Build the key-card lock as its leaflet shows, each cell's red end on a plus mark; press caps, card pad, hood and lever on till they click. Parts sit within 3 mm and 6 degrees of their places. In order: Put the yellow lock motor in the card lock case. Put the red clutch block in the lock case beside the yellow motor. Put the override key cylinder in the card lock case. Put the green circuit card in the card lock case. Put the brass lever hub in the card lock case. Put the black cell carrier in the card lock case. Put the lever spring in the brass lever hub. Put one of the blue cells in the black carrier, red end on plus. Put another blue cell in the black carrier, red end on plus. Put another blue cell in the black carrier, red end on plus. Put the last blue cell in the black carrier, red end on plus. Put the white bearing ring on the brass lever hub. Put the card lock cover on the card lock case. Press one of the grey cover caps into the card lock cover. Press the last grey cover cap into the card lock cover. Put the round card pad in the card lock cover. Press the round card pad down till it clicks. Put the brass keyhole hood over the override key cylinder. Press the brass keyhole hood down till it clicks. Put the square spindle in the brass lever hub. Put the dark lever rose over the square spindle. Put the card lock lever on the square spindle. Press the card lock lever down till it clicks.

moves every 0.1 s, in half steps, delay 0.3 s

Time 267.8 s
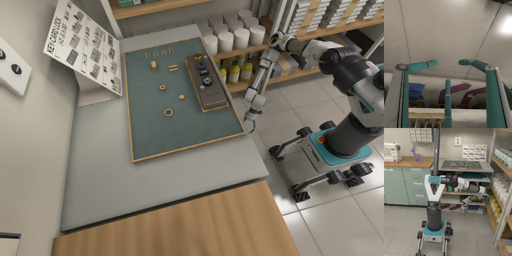C557 R577816440477596483496482402064t500461700i534519700m468519699e620680508

R524552470490452524500t500498501i503502501m496503501e513546482
R525550472490450530500e514548480
R525548474493450535500e515548479
R525546480496450541500e515550476
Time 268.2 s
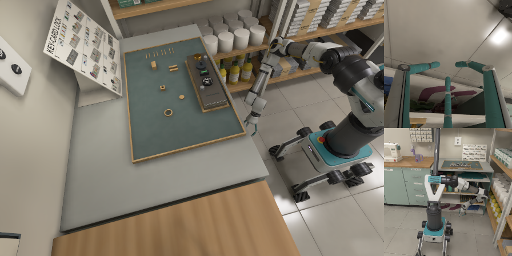C557 R580824435476593472520476405045t500469698i525514698m476513698e622687506

R525542483500450545500e517550474
R523540491505452549500e518548473
R521536496508454555500e520548472
R523532503513456558500e522548472
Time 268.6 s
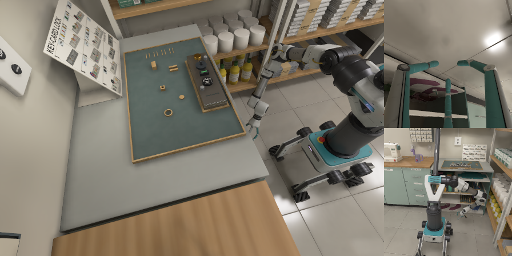C557 R585834428469585457556480420057t500465699i530518699m470518699e626695503

R524526510517458559500e525548472
R523520514522460561500e528546471
R523514517526462562500e529544470
R524510521529466562500e528542469
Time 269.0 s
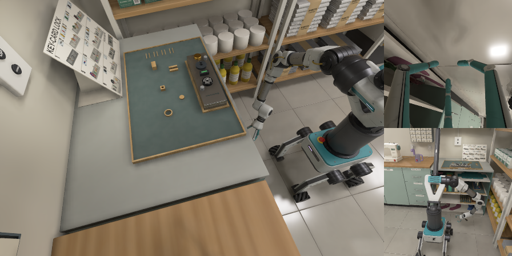C557 R588841427458575449580505440057t500465699i530518699m470518699e630704498

R524506524532470562500e528540469
R526502525534474559500e529538470
R524496524534476556500e531534471
R524492524536478552500e527530473
